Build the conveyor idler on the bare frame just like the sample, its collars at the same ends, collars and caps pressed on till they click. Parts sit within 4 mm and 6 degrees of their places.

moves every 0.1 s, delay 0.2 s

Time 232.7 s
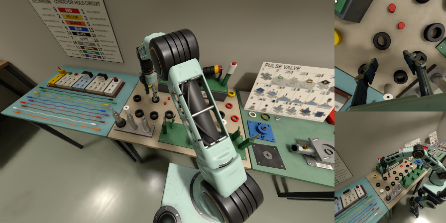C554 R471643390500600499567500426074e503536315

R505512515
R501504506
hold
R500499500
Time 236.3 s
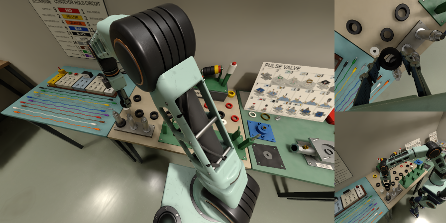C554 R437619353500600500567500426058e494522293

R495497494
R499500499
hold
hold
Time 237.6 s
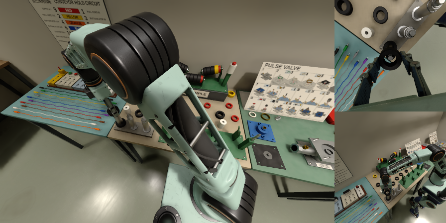C554 R425623341500600500567500426058e488523288

R500519500
R500525500
R500533500
R500537500
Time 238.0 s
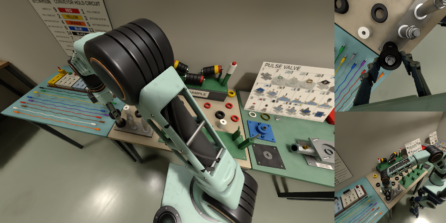C554 R425630341500600500567500426058e487525289

R500531500
R500519500
R500507500
hold
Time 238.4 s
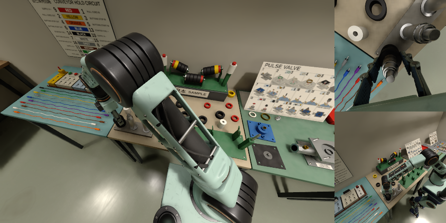C554 R425645341500600500567500426058e483531292

hold
R500500500500500500516
hold
hold
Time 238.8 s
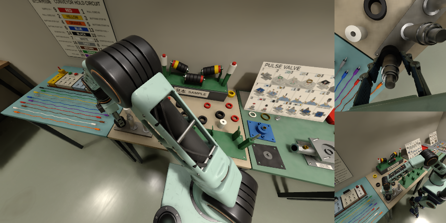C554 R425646341500600500567500426058e483531292

hold
hold
hold
R500493500
R500480500
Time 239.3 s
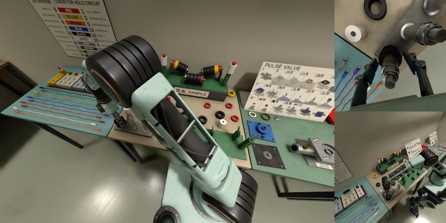C554 R425646341500600500567500426074e483531292

R501465501
R502452502
R505447505
R510448509
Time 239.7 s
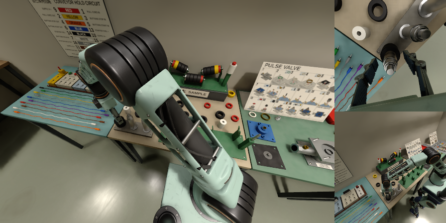C554 R425635341499600500567500426074e485528290

R516460516
R522481522
R526503526
R528524527
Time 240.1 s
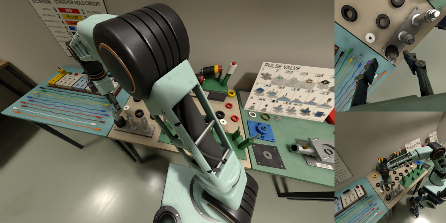C554 R430616347499600500567501426074e492521288

R527539526
R523545523
R519546519
R517548516
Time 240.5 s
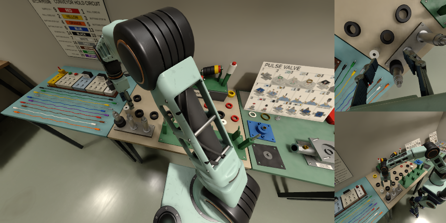C554 R442627358499600499567500426074e494523295

R513545512
R507536507
R504524504
hold
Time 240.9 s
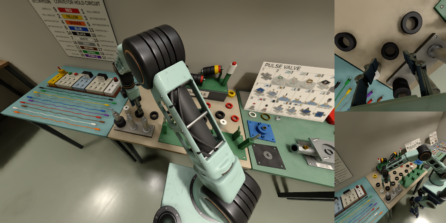C554 R448647365500600499567500426074e493531303

R500501500
hold
hold
R500510499
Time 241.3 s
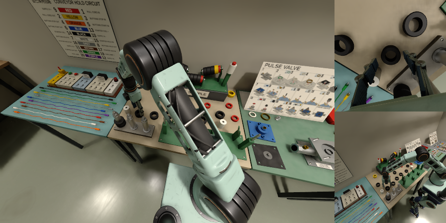C554 R449651365500600500567500426074e492533305

R500519498
R499520499
R499515500
R500508500
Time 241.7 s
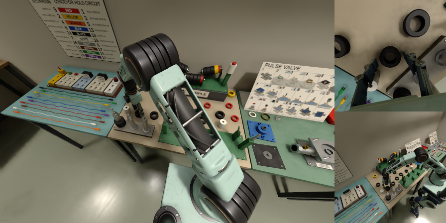C554 R449657365500600500567500426074e491535306

hold
hold
R500500500500500500460
R500500500500500500460
R500500500500500500460
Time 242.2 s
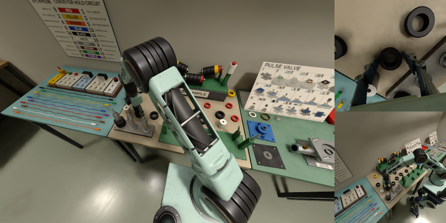C554 R449660365500600500567500426074e490537307

R500500500500500500460
R500500500500500500490
R500500500500500500490
R500498500500500500490
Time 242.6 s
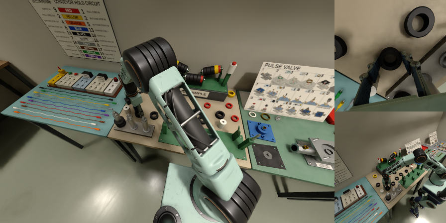C554 R449660365500600500567500426058e490537307

R500489500
R500478499
R498465497
R495457495
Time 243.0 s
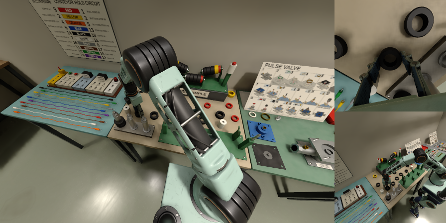C554 R449658365500600500567500426058e491536307

R491455492
R488456489
R484458484
R481461480
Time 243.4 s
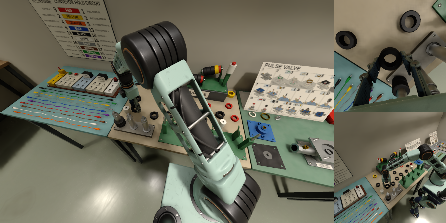C554 R447641363499600500567501426058e494528301

R478465478
R477470477
R479478480
R485486485
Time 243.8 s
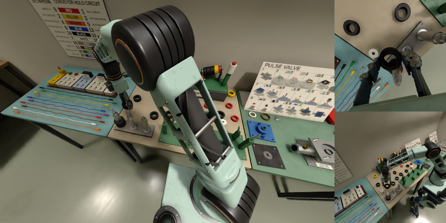C554 R439623354500600500567500426058e494522293

R492494493
hold
hold
hold
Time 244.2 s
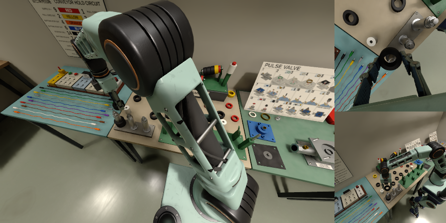C554 R432616348500600500567500426058e493521289

hold
R493501494
R486503488
R484509485
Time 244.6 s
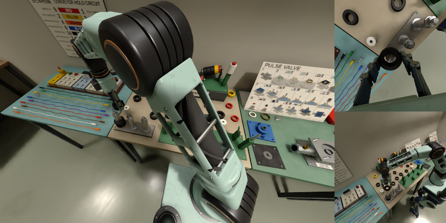C554 R432616348500600500567500426058e493521289

R485514487
R491516493
R496516497
R499515499
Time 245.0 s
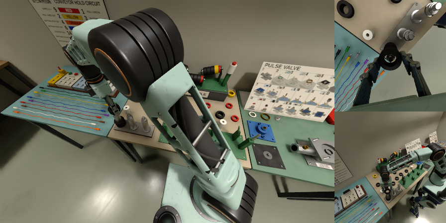C554 R426620342500600500567500426058e490523288

R500513500
R500513500
R500515500
R500522500
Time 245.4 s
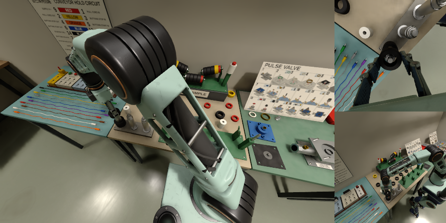C554 R425627341500600500567500426058e488524289

R500527500
R500524500
R500516500
R500507500
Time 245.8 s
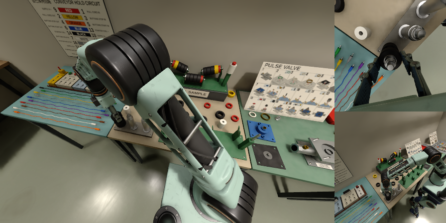C554 R425636341500600500567500426058e485527290

hold
hold
R500500500500500500516
hold
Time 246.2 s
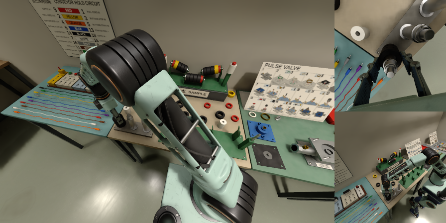C554 R425640341500600500567500426058e484529291

hold
hold
hold
hold
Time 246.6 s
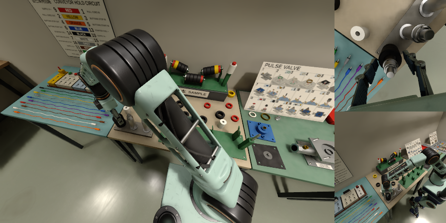C554 R425640341500600500567500426074e484529291

R500494500
R500482500
R500468502501498499500
R502457505502494498500
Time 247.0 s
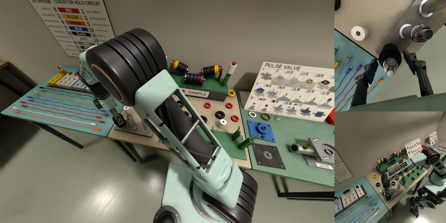C554 R425638341500600500567500426074e485528291

R504458511502491497500
R506465521503490497500
R508481531503489497500
R510501539503489497500
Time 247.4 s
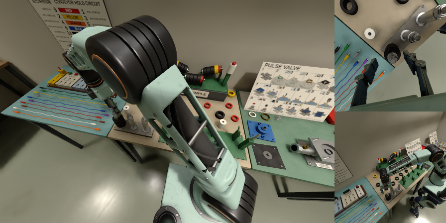C554 R426621345502600503574500433074e488524289

R512517544503489497500
R511526543504488497500
R510529540504488497500
R510531539505488498500
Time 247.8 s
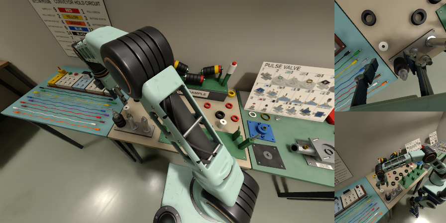C554 R430623362506600508585500447074e487529295

R509533539505488499500
R509532539505488499500
R509531538505489499500
R509531538505489499500
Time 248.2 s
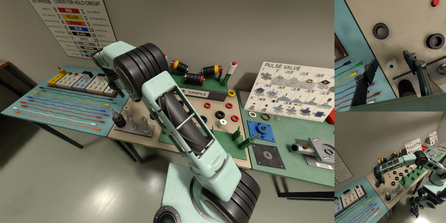C554 R434637379507599515593500463074e485539305

R508527535504490499500
R506520528503493499500
R503511517
hold
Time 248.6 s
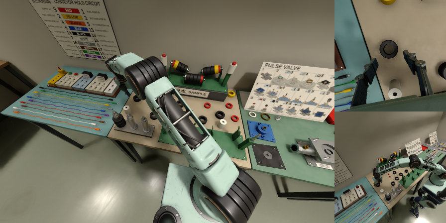C554 R438649395506597522598499478074e485550314

R500500501
hold
R500500500501500500500
hold
